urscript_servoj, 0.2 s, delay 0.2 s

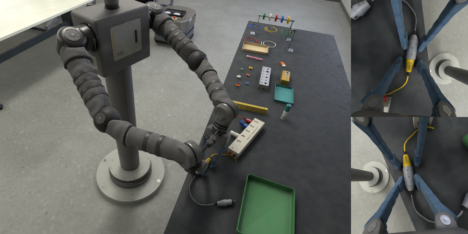R joints 59 19 -47 49 -136 101 73, 671 -134 19, -3 48 -88, 100 4 0, 27. L joints 69 -3 -71 36 -126 85 -78, 669 -74 20, 2 -35 -94, -100 -5 0, 42. Camera 954 -698 872, -45 59 -67, 77 64 5
servoj([1.0231, 0.3240, -0.8164, 0.8560, -2.3742, 1.7683, 1.2787]) # right
rq_move(200) # right
servoj([1.2117, -0.0553, -1.2343, 0.6316, -2.2067, 1.4906, -1.3649]) # left
rq_move(168) # left

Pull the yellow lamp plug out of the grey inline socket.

rq_move(253) # right
rq_move(255) # left
